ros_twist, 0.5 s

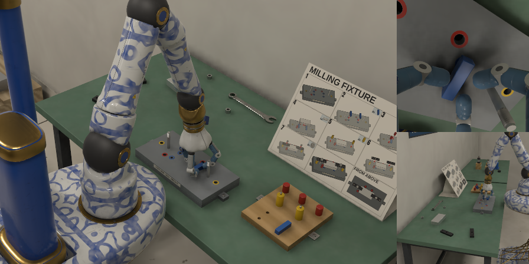R 381 15 40, 7 -10 -99, -3 -99 10, 27, tips 0 -24 133, 17 10 132, -17 11 132. Base. Camera -577 -969 1196, 56 58 -60, 74 -67 4

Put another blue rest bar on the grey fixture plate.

twist: {linear: {x: 0.006, y: -0.068, z: 0.144}, angular: {x: 0.03, y: 0.01, z: 0.02}}
gripper: {position: 0.045}
thumb: {thumb_x: 0.000, thumb_y: -0.015, thumb_z: 0.001}
index: {index_x: 0.018, index_y: 0.010, index_z: 0.002}
middle: {middle_x: -0.017, middle_y: 0.008, middle_z: 0.001}
cmd_vel: {linear: {x: 0.000, y: 0.000}, angular: {z: 0.000}}
